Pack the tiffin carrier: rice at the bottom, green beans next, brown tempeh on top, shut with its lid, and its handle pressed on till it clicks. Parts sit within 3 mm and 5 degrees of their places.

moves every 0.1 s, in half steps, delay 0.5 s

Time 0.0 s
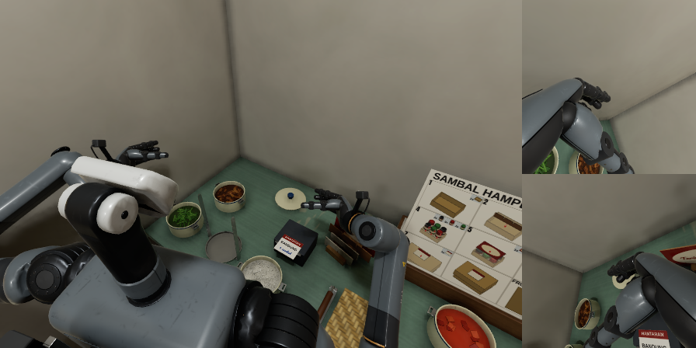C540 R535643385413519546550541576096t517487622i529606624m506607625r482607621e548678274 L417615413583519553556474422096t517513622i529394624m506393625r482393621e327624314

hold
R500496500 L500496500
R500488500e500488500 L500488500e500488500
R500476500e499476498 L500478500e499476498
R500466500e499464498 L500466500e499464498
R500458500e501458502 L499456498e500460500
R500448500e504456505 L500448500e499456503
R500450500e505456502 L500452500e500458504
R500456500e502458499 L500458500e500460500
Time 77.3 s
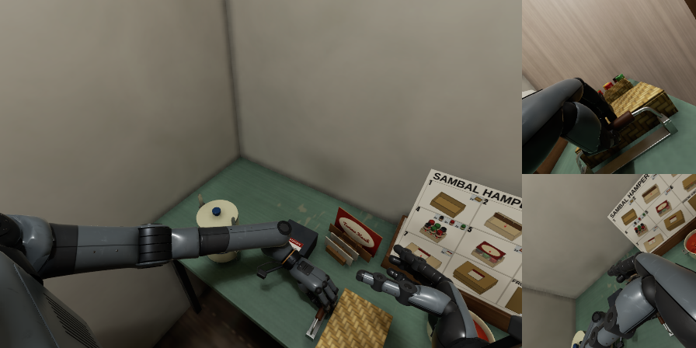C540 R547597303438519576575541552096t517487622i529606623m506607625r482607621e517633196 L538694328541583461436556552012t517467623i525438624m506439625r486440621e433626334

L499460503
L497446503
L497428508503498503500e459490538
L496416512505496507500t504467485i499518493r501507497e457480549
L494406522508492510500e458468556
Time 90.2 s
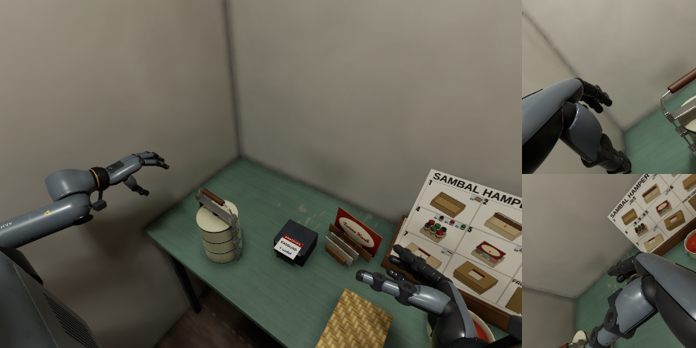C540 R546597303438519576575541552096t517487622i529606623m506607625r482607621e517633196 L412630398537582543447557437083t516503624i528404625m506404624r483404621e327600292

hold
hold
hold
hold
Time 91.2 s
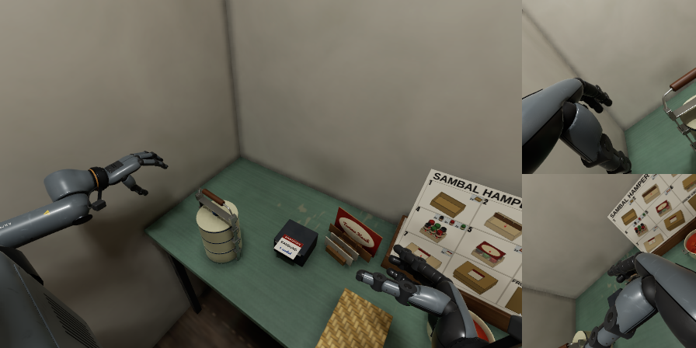C540 R547597303438519576575541552096t517487622i529606623m506607625r482607621e517633196 L412630398536582543448557436083t516503624i528404625m506404624r483404621e327601292

done
